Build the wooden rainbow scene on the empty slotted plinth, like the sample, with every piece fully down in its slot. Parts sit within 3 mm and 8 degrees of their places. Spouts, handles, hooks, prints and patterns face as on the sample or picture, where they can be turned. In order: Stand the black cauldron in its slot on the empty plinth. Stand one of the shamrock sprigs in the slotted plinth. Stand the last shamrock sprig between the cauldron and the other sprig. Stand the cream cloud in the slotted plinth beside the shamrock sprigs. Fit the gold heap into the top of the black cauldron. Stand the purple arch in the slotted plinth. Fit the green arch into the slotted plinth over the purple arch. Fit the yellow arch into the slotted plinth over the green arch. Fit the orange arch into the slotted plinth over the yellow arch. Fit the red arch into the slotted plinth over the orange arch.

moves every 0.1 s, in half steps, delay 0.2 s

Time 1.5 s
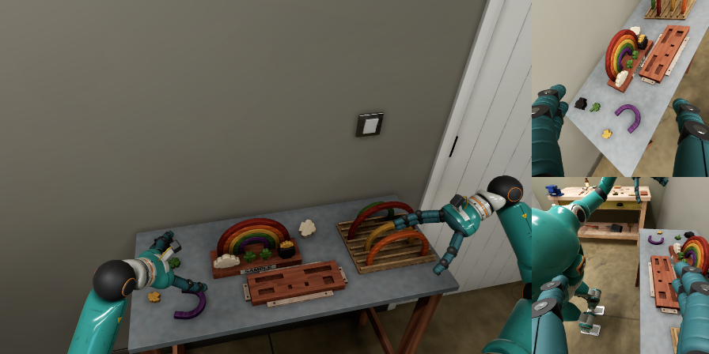C540 R590682397416544469465499594126t500425646i512574647m488574647e672716385 L450689389531565570564540434126t500575645i512426647m488426647e417706299

hold
R500494498e492500506 L500494498
R500478498502500500500e483496512 L500478498502500500500e502484500
R501462496e476482515 L501460496e502468500
R501450496502500500500e474470512 L501446496502500500500e503452497
R501444496e475460510 L501442496e504442493
R501448496e481458504 L500446498e505444489
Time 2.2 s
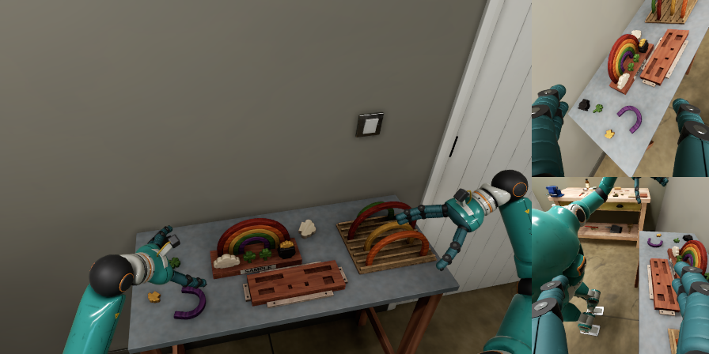C540 R590674396416544470465497594126t500425646i512574647m488574647e668713387 L451681388531564571564541435126t500575645i512426647m488426647e418699299

R500458498e484462498 L500456498502500500500e503450486
R500462500502500500500e485464494 L500460498e504452484
R500462500e486462490 L500462500e506450483
R498464501e484462488 L500464502e506448483
R499474504496500499500e485468484 L499476504498500500500e506452483
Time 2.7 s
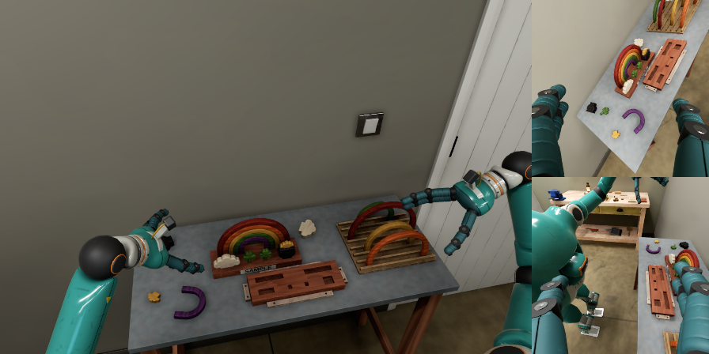C540 R590661395415544470465496593126t500425646i512574647m488574647e663702387 L451667387531563571563542435126t500575645i512426647m488426647e419684295

R498492508e486482482 L498496508496500499500e505466487
R497508512497500497500e490498491 L498510510496500499500
hold
R499504504498502500500 L500504502498500500500
hold
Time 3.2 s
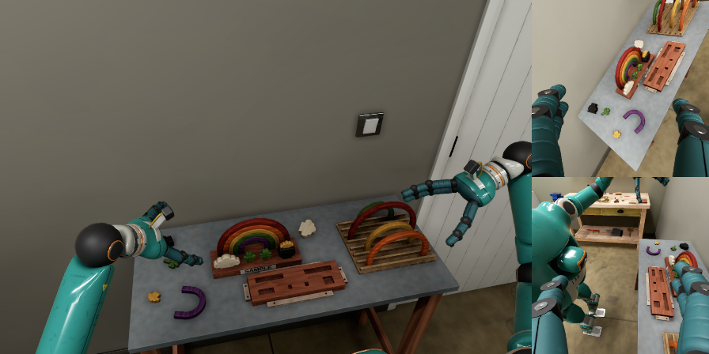C540 R590660397416545469465499593126t500425646i512574647m488574647e660698384 L451667389531565569564540434126t500575645i512426647m488426647e420677293

hold
L500498498 B502499500
B510497500
B522494499
B535490498
